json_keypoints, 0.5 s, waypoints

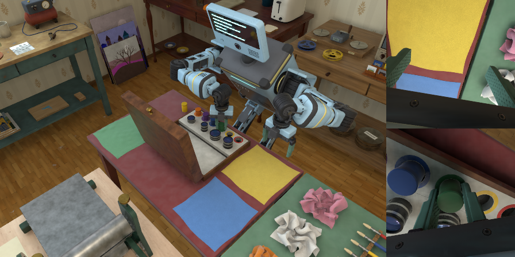R 426 69 53, 0 1 -100, -62 78 1, 32. L 481 420 201, 0 0 -100, 5 100 0, 110. Base. Camera 1316 864 1126, -49 -56 -67, -72 69 -4
{"right": {"points": [426.1, 68.1, 172.6, 442.3, 48.9, 52.4, 410.0, 89.3, 52.8]}, "left": {"points": [480.2, 420.0, 320.7, 484.0, 484.4, 200.5, 477.3, 354.6, 201.0]}, "base": [0.0, 0.0, 0.000]}

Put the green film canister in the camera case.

{"right": {"points": [426.4, 68.4, 172.9, 446.0, 44.9, 52.7, 406.9, 93.9, 53.1]}, "left": {"points": [480.3, 420.0, 322.5, 484.4, 484.3, 202.2, 477.7, 354.5, 202.8]}, "base": [0.1, 0.2, 0.000]}
